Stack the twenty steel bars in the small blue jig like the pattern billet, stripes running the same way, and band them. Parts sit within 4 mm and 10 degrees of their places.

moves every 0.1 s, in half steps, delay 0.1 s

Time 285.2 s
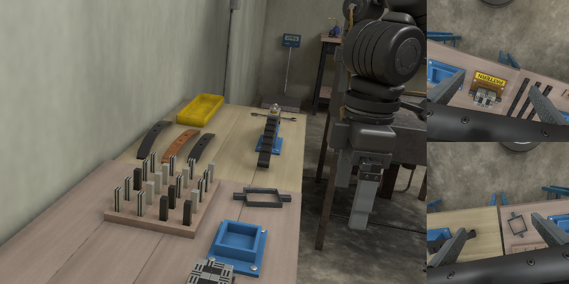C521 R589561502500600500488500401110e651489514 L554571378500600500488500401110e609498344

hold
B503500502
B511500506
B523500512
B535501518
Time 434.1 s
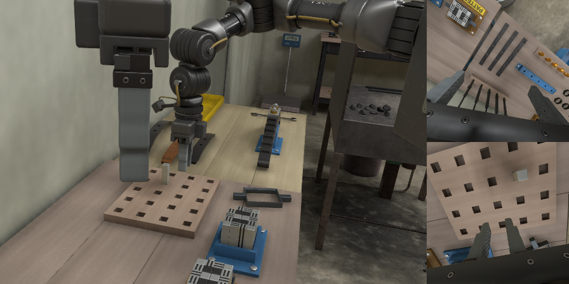C521 R488609481499600497522503598026e530512519 L486536333500600500517500401110e547462314

R444510572e487498483
R455512554504500501500
R472514533
R490520515
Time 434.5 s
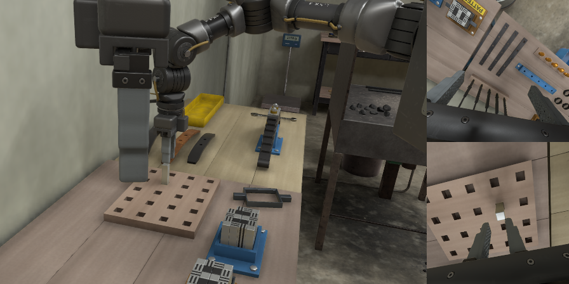C521 R477611495500600499522501598026e528513516 L486536333500600500517500401110e547462314

R497526505
R500522500
hold
hold
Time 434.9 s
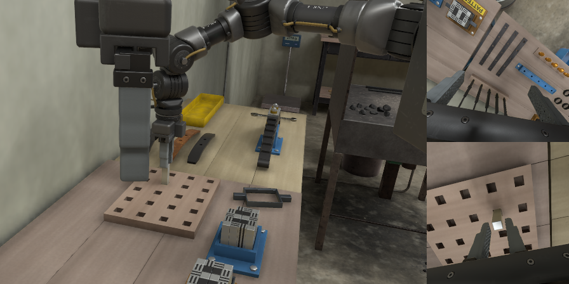C521 R476616496500600500522500598026e527516515 L486536333500600500517500401110e547462314

hold
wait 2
R500500500502500499487
hold
hold
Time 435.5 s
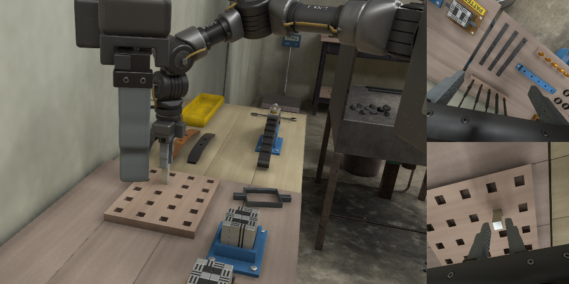C521 R476616496500600500522500598026e526516515 L486536333500600500517500401110e547462314

hold
R500498500
R500490500500500500496
R500480500
R502464499
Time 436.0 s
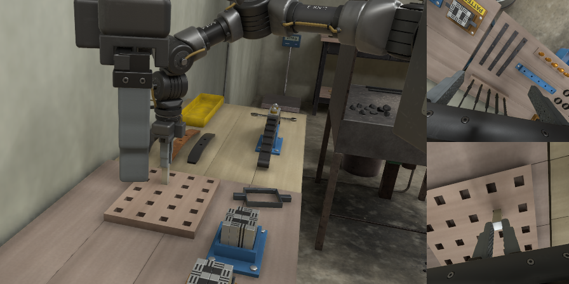C521 R476615496500600501522499598016e526515514 L486536333500600500517500401110e547462314

R501454498
R504452493
R511460487
R525466470
